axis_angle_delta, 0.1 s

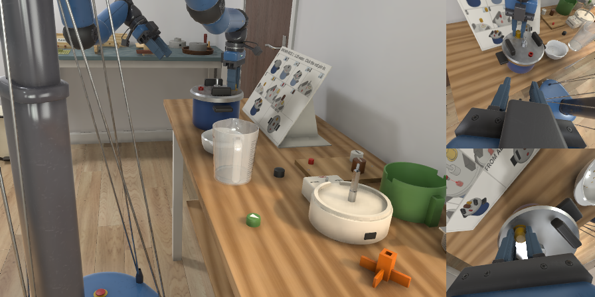R 597 41 149, 0 0 -100, -92 -38 0, 23. L 469 272 237, 28 -69 -67, -93 -37 -1, 42. Base. Camera -483 -931 488, 68 63 -37, 69 -72 5

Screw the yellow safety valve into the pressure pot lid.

right position: 0.0 0.0 0.0; rotation: 0.00 -0.01 -1.00 26.5; gripper: 0.0
left position: 0.0 0.0 0.0
base: 0.0 0.0 0.0
